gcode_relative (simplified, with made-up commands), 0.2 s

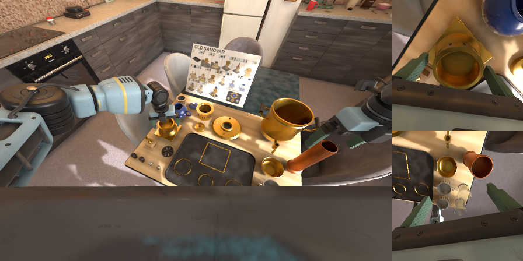R 331 -383 1054, 0 0 -100, -1 -100 0, 110. L 569 155 835, 1 0 -100, 11 -99 0, 110. Base. Head 0 54. Camera 146 0 1377, 58 0 -81, 0 -100 0

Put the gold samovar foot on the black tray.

T2 G91 G1 X0.0 Y0.0 Z0.0 A0.0 B0.0 C0.0 S70.0
